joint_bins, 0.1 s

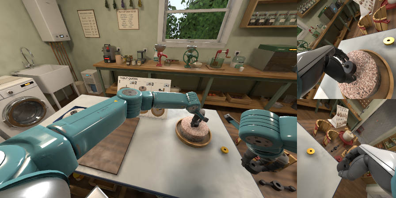R joints 114 25 -114 111 80 -101 146, 459 -178 178, 0 0 -100, 43 -90 0, 33, tips 15 22 124, 23 70 125, 6 70 125. L joints 87 11 -93 61 -118 51 -140, 645 27 101, 0 -1 -100, -94 34 -1, 56, tips 15 -12 125, 24 -82 126, 6 -84 125. Torso joints 346. Base. Head 32 34. Camera 131 47 561, 70 44 -56, 53 -85 0

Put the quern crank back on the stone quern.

128 128 128 128 128 128 128 49 128 128 128 128 128 128 128 128 128 132 129 130 131 131 132 127 153 128 127 128 128 128 128 128 129 128 128 128 128 128 128 128
